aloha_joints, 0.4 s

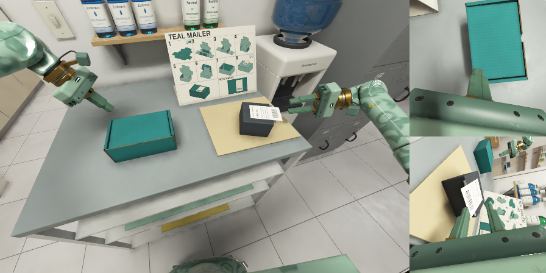R joints 52 56 -24 62 164 -106 -140, 568 -383 120, 24 92 -30, 9 29 95, 33. L joints 107 46 -91 73 142 -94 -49, 620 251 144, 5 -44 -90, -97 18 -14, 0. Torso joints 225. Base. Head -8 50. Camera 194 -11 454, 64 -9 -77, -14 -99 0
[1.867, 0.804, -1.587, 1.270, 2.487, -1.636, -0.860, 0.00, 0.912, 0.983, -0.415, 1.086, 2.857, -1.855, -2.449, 0.30, 0.225, 0.000, 0.000, 0.000, -0.139, 0.871]

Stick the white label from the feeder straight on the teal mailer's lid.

[1.865, 0.804, -1.587, 1.270, 2.485, -1.634, -0.862, 0.00, 0.790, 0.674, -0.038, 0.905, 2.830, -2.061, -2.444, 0.11, 0.226, 0.000, 0.000, 0.000, -0.138, 0.871]
